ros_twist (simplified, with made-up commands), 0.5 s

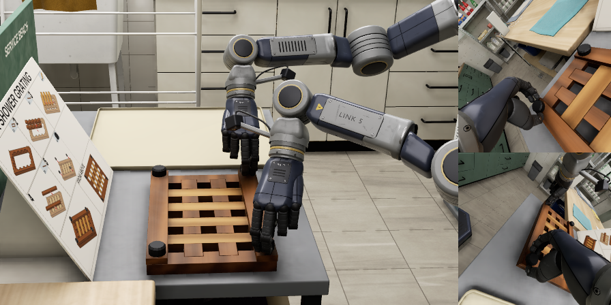R 607 -150 931, 0 0 -100, 4 100 0, 31, tips 15 24 124, 24 70 126, 7 70 125, -10 40 66, -22 39 59. L 606 153 935, 1 0 -100, -34 -94 0, 31, tips 15 -24 124, 24 -70 125, 6 -70 125, -10 -40 66, -21 -39 59. Base. Camera 758 1162 1545, -8 -91 -41, -100 8 2

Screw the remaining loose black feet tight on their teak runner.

right_twist: {linear: {x: 0.001, y: 0.000, z: 0.000}, angular: {x: 0.00, y: 0.00, z: -0.03}}
right_gripper: {position: 0.010}
right_thumb: {thumb_x: 0.000, thumb_y: 0.011, thumb_z: -0.001}
right_index: {index_x: 0.000, index_y: -0.009, index_z: 0.000}
right_middle: {middle_x: 0.000, middle_y: -0.007, middle_z: 0.000}
right_ring: {ring_x: 0.000, ring_y: 0.000, ring_z: 0.000}
right_little: {little_x: 0.000, little_y: 0.000, little_z: 0.000}
left_twist: {linear: {x: 0.000, y: 0.001, z: -0.001}, angular: {x: 0.00, y: 0.00, z: -0.05}}
left_gripper: {position: 0.010}
left_thumb: {thumb_x: 0.000, thumb_y: -0.010, thumb_z: 0.000}
left_index: {index_x: 0.000, index_y: 0.011, index_z: 0.000}
left_middle: {middle_x: 0.000, middle_y: 0.009, middle_z: 0.000}
left_ring: {ring_x: 0.000, ring_y: 0.000, ring_z: 0.000}
left_little: {little_x: 0.000, little_y: 0.000, little_z: 0.000}
cmd_vel: {linear: {x: 0.000, y: 0.000}, angular: {z: 0.000}}
